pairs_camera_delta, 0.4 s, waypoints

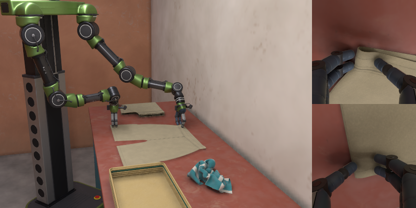R -276 134 2141, 0 96 27, 12 27 -96, 28, tips 0 -20 144, 12 25 145, -12 25 145. L 165 135 2130, 1 96 27, 33 25 -91, 34, tips 0 26 145, 12 -24 146, -12 -25 146. Base. Camera 1539, 0 -96 -28

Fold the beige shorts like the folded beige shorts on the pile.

R: position x=+0 y=+3 z=-1 rotation rx=+0.3 ry=-0.5 rz=+0.0 grip=-1 thumb thumb_x=+0 thumb_y=+0 thumb_z=+0 index index_x=+0 index_y=-1 index_z=+1 middle middle_x=+0 middle_y=-1 middle_z=+1 | L: position x=-1 y=+4 z=+1 rotation rx=+0.4 ry=+0.3 rz=+0.3 grip=-34 thumb thumb_x=+0 thumb_y=-23 thumb_z=-7 index index_x=+0 index_y=+18 index_z=-6 middle middle_x=+0 middle_y=+18 middle_z=-6 | base forward=+0 left=+0 turn_left=+0.0
